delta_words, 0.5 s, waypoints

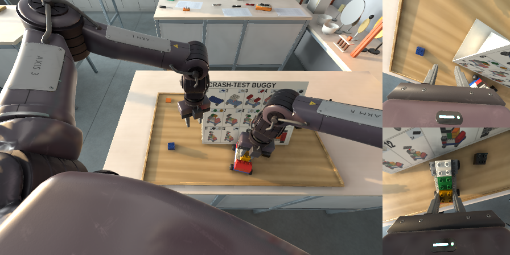R 224 571 254, -1 100 0, 97 1 -24, 31. L 10 516 376, 1 100 0, 94 -1 35, 42. Base. Head 24 56. Camera 684, 0 83 56, 100 0 0

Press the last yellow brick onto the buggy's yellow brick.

R left 1 up 3 near 2 cw 1 close 12 L right 0 B500500500
